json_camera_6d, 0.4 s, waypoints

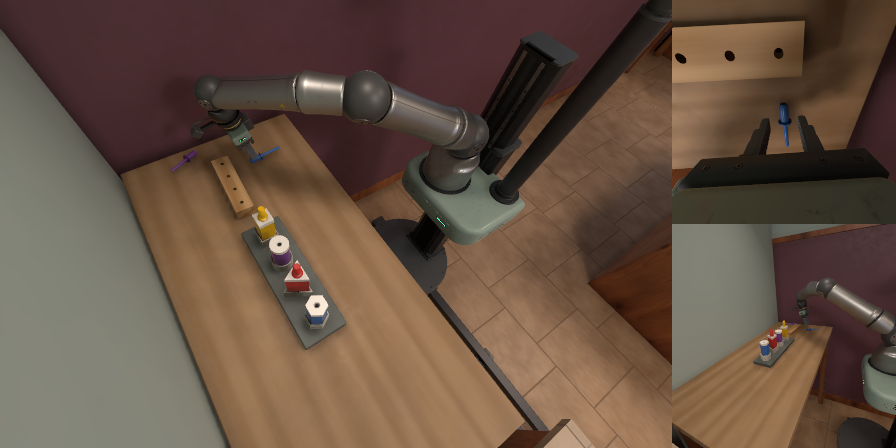R -253 -218 961, 15 38 91, -53 -75 39, 39. Base. Camera 788, 6 -51 -86
{"arm": {"position": [-0.253, -0.218, 0.961], "rotation": [-0.834, 0.545, -0.090, -0.532, -0.749, 0.395], "gripper": 0.039}, "base": [0.000, 0.000, 0.000]}

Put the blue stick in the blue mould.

{"arm": {"position": [-0.256, -0.216, 0.960], "rotation": [-0.823, 0.567, -0.039, -0.533, -0.745, 0.401], "gripper": 0.039}, "base": [0.000, 0.000, 0.000]}
